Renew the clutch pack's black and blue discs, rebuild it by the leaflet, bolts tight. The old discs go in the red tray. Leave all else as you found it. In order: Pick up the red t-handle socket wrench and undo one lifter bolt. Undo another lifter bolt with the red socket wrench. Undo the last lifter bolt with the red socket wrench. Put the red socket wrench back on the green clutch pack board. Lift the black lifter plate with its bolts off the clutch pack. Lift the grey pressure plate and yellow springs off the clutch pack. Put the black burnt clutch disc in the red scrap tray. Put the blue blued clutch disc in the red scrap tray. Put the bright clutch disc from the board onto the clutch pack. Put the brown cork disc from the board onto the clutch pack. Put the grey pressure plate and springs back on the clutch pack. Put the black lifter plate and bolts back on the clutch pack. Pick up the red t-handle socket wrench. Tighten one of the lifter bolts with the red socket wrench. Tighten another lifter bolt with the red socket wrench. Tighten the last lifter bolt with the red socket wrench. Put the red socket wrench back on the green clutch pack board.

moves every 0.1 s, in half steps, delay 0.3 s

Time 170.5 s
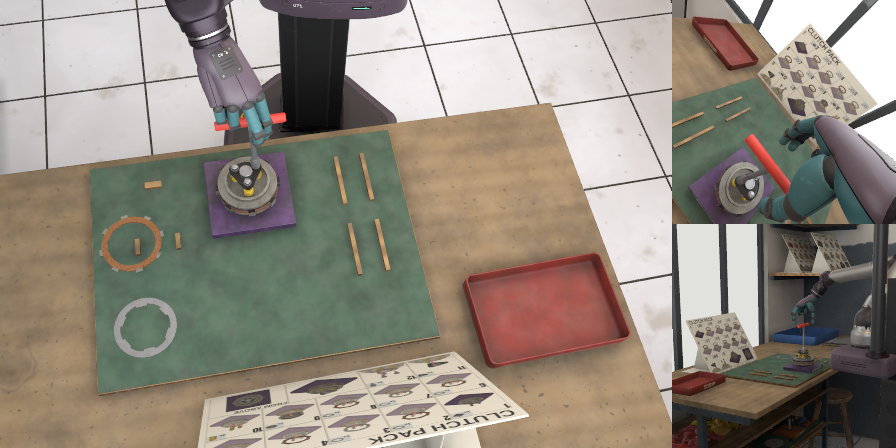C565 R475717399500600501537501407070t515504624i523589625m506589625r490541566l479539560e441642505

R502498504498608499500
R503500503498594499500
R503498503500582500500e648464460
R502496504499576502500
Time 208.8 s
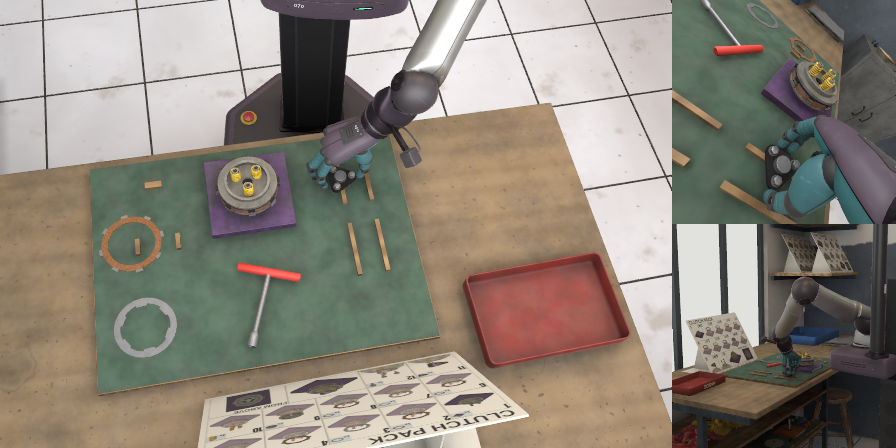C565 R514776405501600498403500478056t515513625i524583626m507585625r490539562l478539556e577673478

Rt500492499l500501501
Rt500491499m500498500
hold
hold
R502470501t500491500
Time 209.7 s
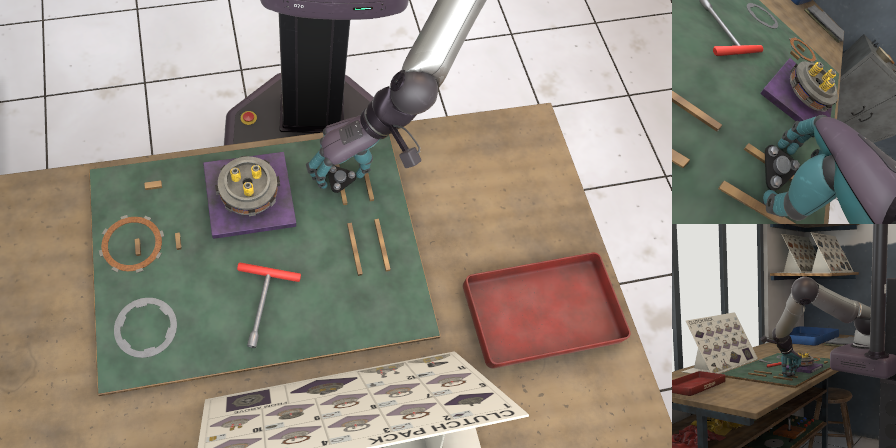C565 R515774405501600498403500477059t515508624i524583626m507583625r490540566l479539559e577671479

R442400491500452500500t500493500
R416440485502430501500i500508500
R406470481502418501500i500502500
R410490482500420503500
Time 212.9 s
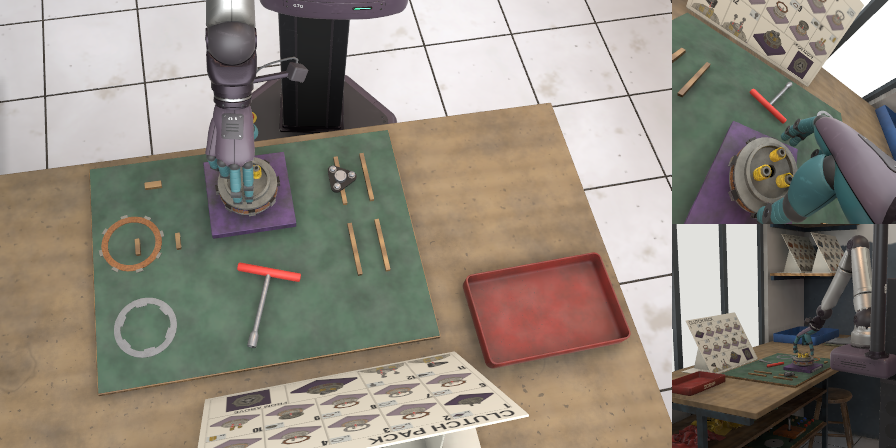C565 R472758396500600501499501400087t515495624i524597625m507598625r490540566l479539559e471631469

Rt500508500i500493500m500493500
Rt500514500i500487500m500487500
Rt500514500i500488500
Rt500502500i500499500m500499500
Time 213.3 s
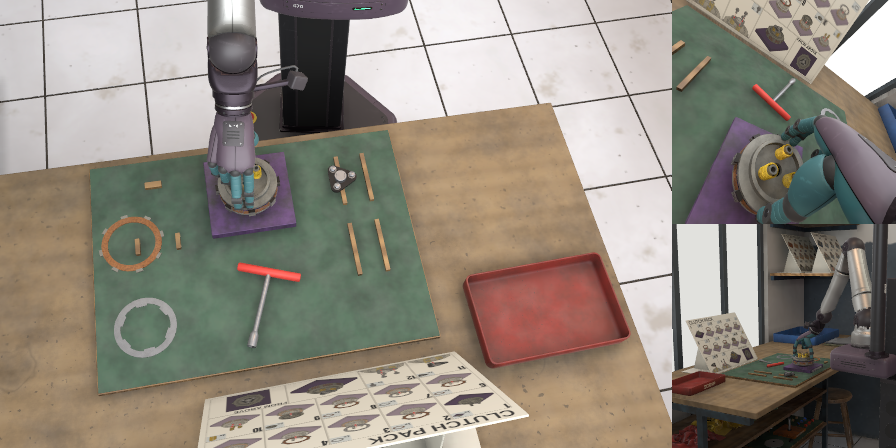C565 R472762395500600500498500400087t515495624i524597625m507598625r490540566l479539559e471632464

Rt500509501i499497501m500497501r500500499l500500499
Rt500516501i499493501m499494501r500500497l501500497
Rt501520500i499490501m499491500
Rm500490499r500500497l501501497
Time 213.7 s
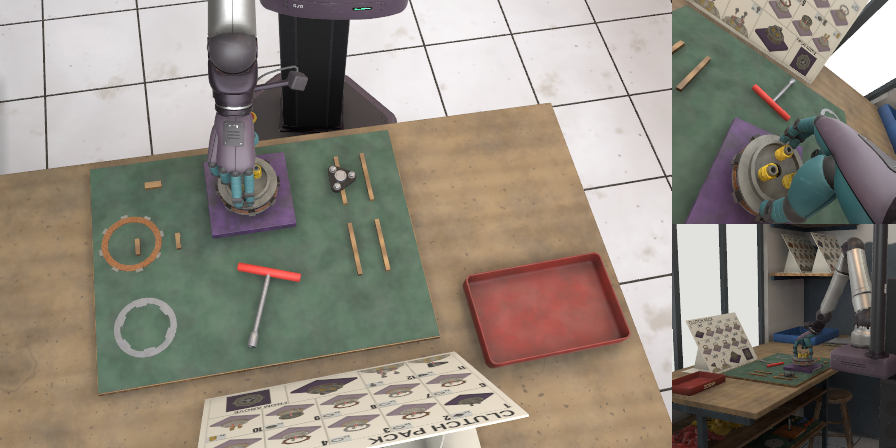C565 R472762395500600500498500400076t515501624i524592625m507592625r490540566l479539559e472632464

R499502502i499490500r500500497l501500498
Rl500500498
Rt500519500m500491500r500500497l500500498
hold
Rr500501497l500501498
hold
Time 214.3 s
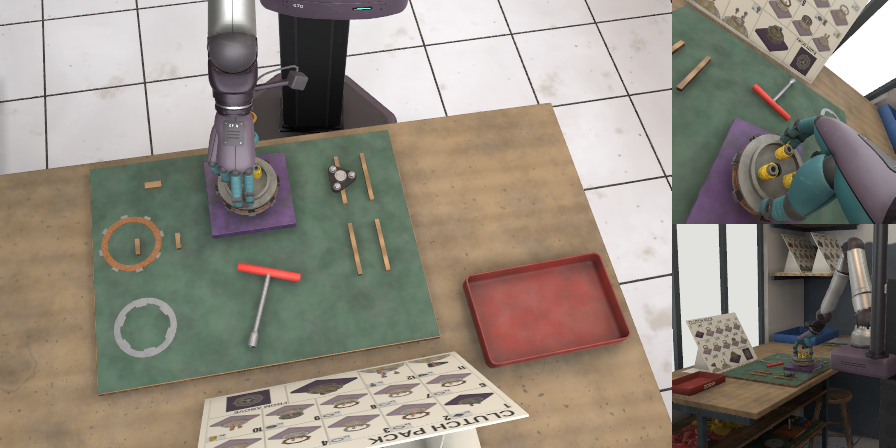C565 R472762395500600500498500400074t515503624i524592625m506592625r490540561l479539554e472632464

hold
R500496503r500501498l500501499
R500490503
R500478503
R500468503r500501499l500501499
R499460502
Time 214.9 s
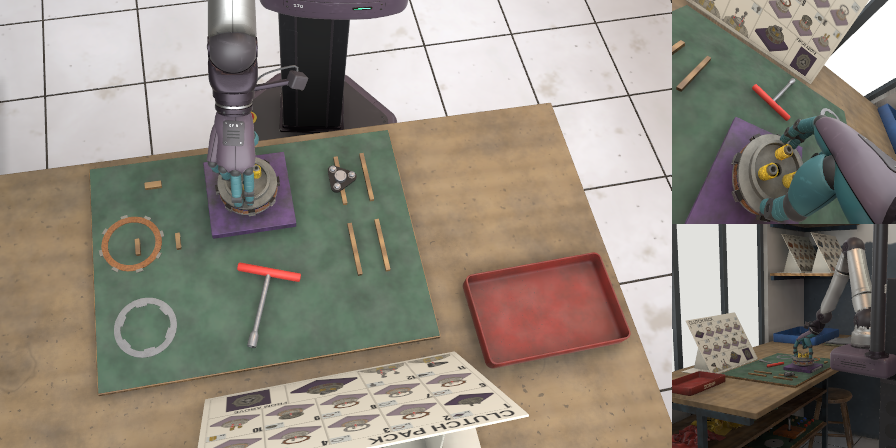C565 R472762395500600500498500400074t515503624i524592625m506592625r490541557l478541552e472632464

R499458502
R499456502
R499458502
R500472506t501512498i500489500m500490499r499501500
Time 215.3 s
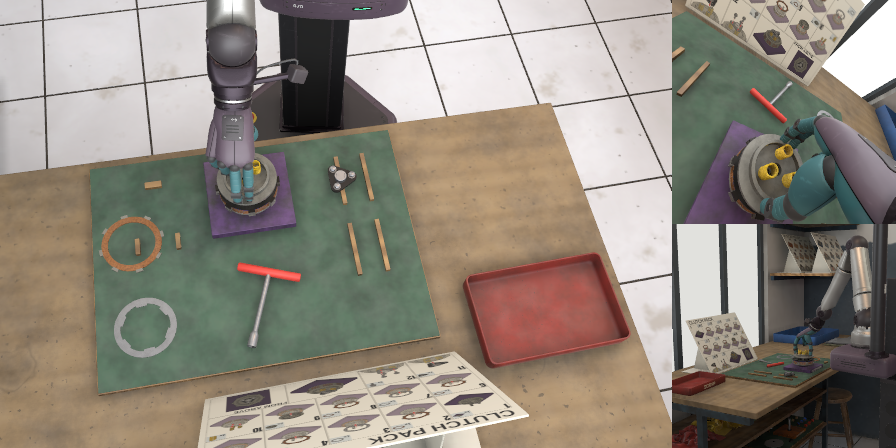C565 R472757395500600500498500400074t515503625i524592625m506592625r490542556l478542551e471631469

R502484501t501510498i500490499m500489499
Rt500492500i501498500m500497501r500498510l501497509
Rm500501501
hold
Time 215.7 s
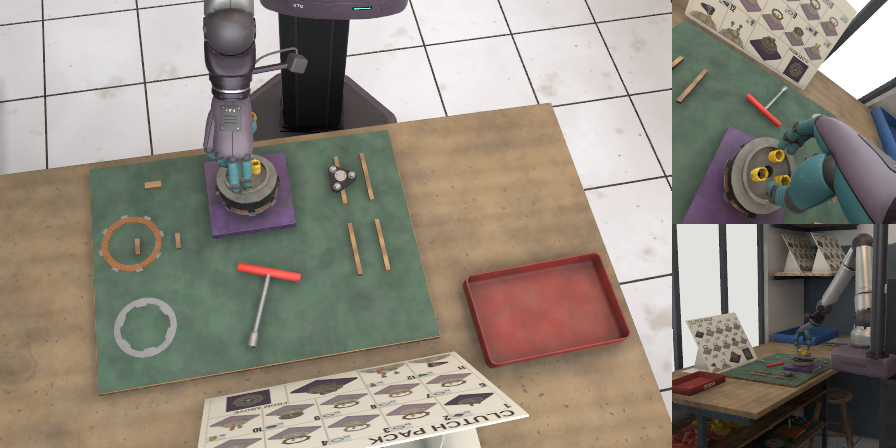C565 R472751396500600500498500400037t516526623i523578625m506578624r490543556l478542551e470629476

Rr500500502l500500502
Rr500500501
hold
hold
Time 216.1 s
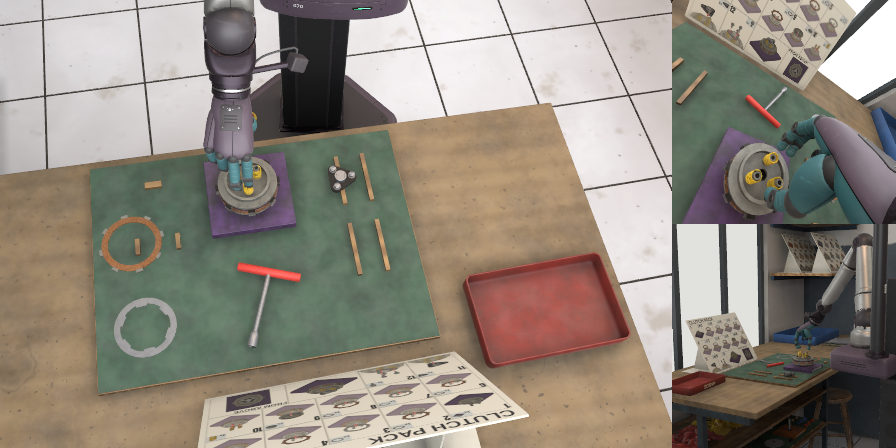C565 R472751395500600501498501400049t515515624i524579626m506579625r490540566l479539560e470629476

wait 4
R500504503500482500500t500496500i500505500m500505500
R500506503500464500500t500484500i500516500m500517500
R499506502500448500500t500482500i500518500m500518500
R499504502498442499500
R497502500497438500500
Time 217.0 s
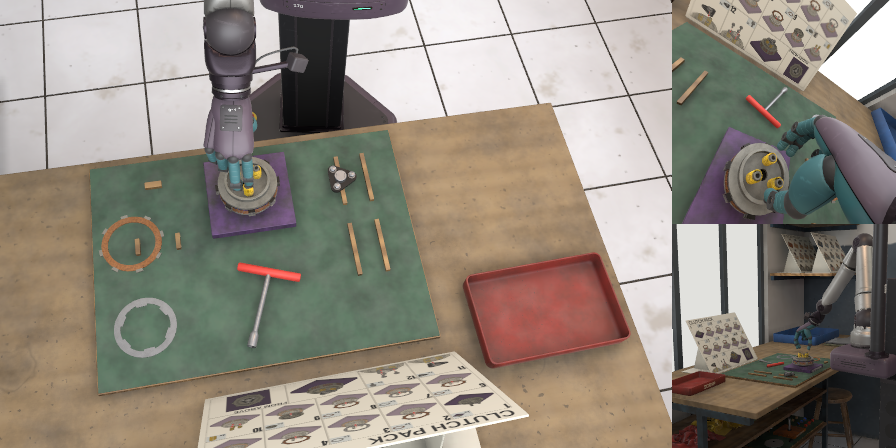C565 R473751396500600501503501400054t515512624i524582626m506582625r490540566l479539560e463631478

R497502500497438500500
R497504500497438500500
R500506500498438499500
R502508501498438499500
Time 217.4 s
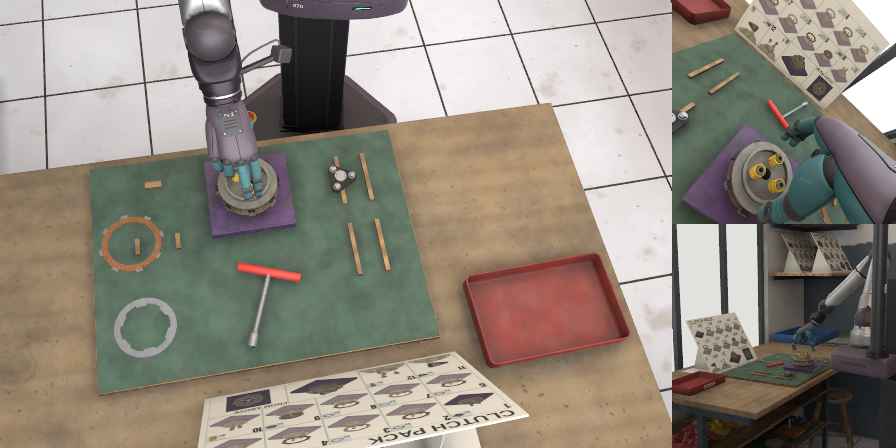C565 R472753396499600501535501406087t515496624i524598626m506598625r490540566l479539560e436648487

R502508501498438499500
R500506503498452499500
R502502501
hold
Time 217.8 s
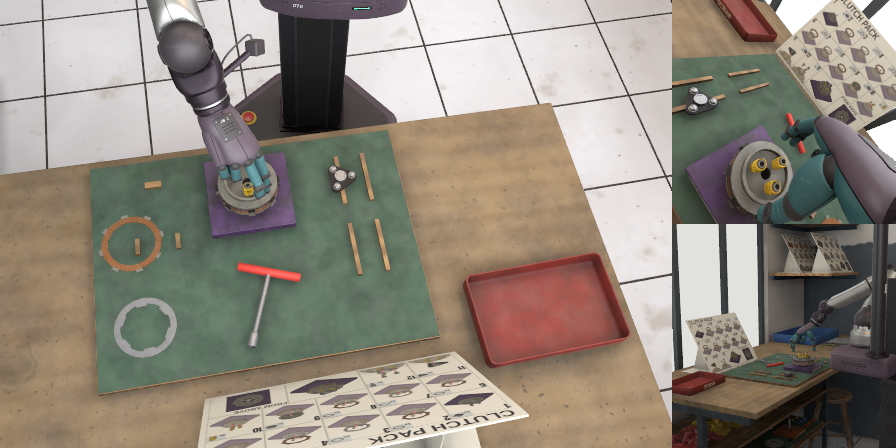C565 R472754395499600500562501421087t515496624i524598626m506598625r490540566l479539560e424665490

hold
hold
hold
hold
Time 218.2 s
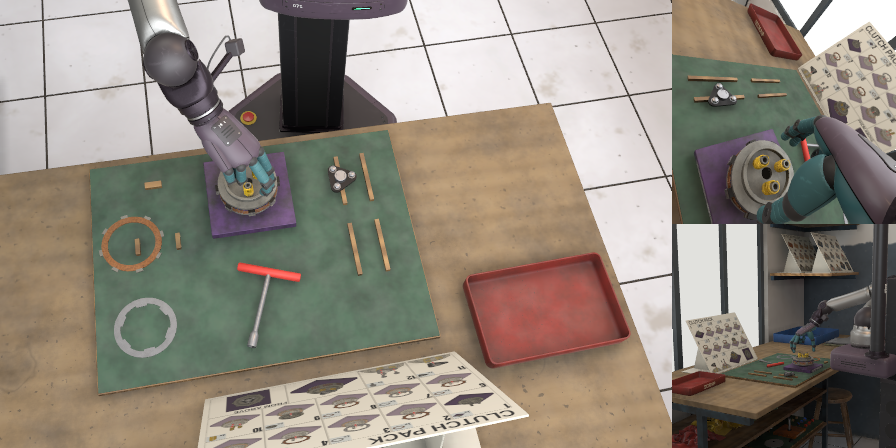C565 R472755395500600499577500436087t515496624i524598626m506598625r490540566l479539560e419675489

hold
R503500503
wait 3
R502512501
R500526500
R500538500
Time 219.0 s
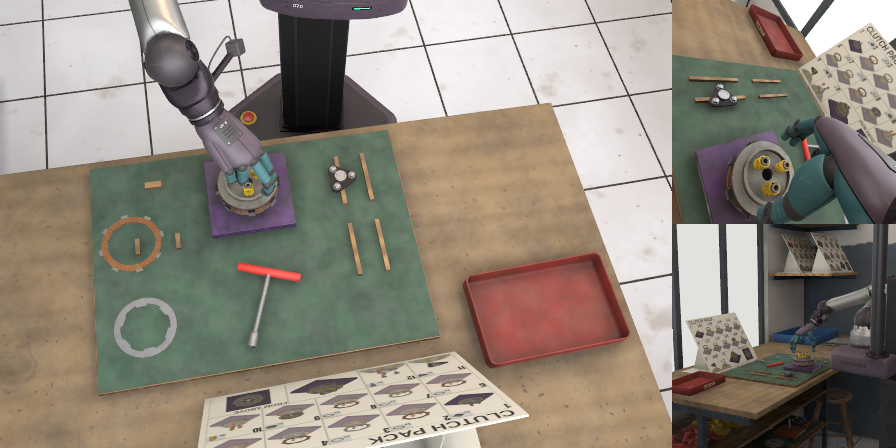C565 R472755395500600500577500436087t515496624i524598626m506598625r490540566l479539560e419675489

R500540500
R500530500e494522492
hold
hold
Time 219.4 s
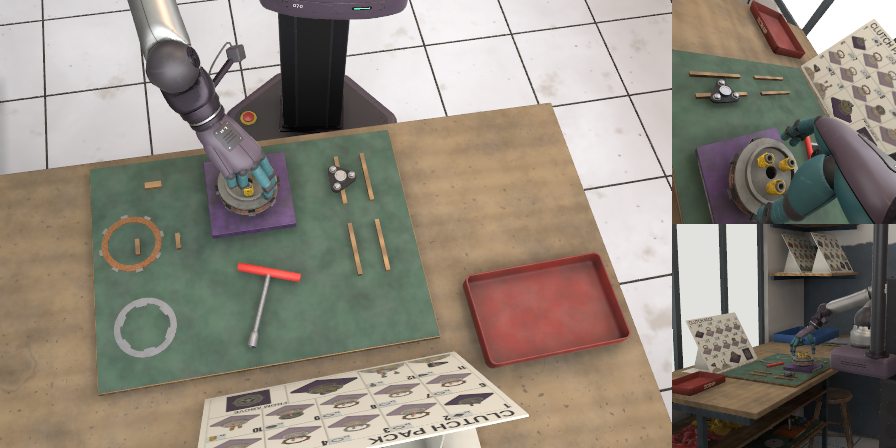C565 R472760395500600500577500436087t515496624i524598626m506598625r490540566l479539560e419677487

Rt500507500i500495500m500494500
Rt500513500i500489500m500488500
Rt500513500i500489500m500488500
Rt499500500i500495500
